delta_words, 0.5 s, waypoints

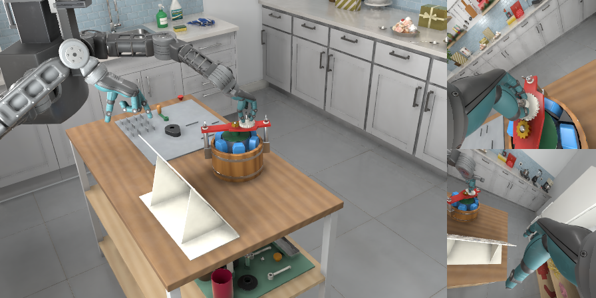R -293 541 1111, 0 100 0, 100 0 9, 72, tips 15 -12 123, 16 105 124, 7 44 75, -10 40 66. L 47 804 1580, -1 100 0, -81 -1 -58, 16, tips 15 -30 124, 24 -61 125, 6 -61 125, -10 -43 56. Base. Camera 1035, -3 51 86, 100 6 0

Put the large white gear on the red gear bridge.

R right 0 tipaway 0 close 1t500500500i500500500m500500500r500500499 L down 1 tipaway 0 open 21t500507500i499487500m500490500r500502508 B500500500
